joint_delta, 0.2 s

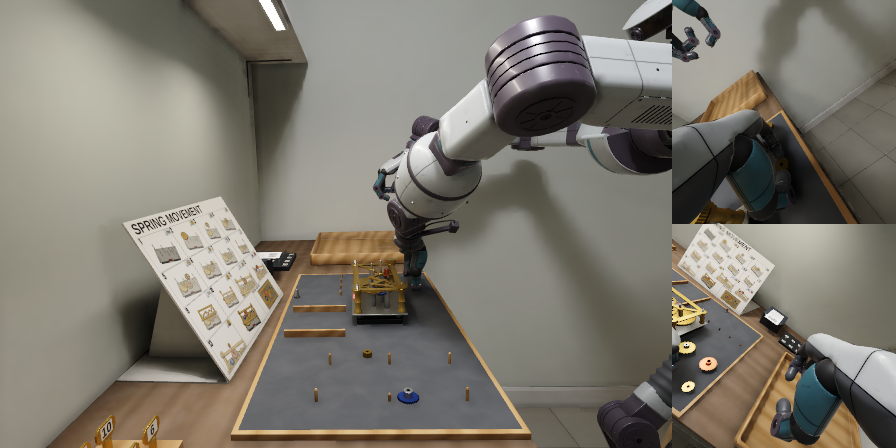R joints 142 88 -111 118 -105 59 -151, 639 -470 211, 0 0 -100, 100 9 0, 18, tips 24 31 133, 26 85 135, 9 54 93. L joints 125 14 -121 96 115 -25 -31, 620 -191 8, 0 0 -100, 8 100 0, 9, tips 24 -37 133, 26 -77 134, 9 -56 79. Torso joints 427. Base. Camera 794 851 357, 3 -99 -16, -100 -2 -3

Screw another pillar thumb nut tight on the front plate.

R500500500501500500500501t500500500i499501500m500500500 L509503504506503495504491t500494498i501506498m500500500 B500500500
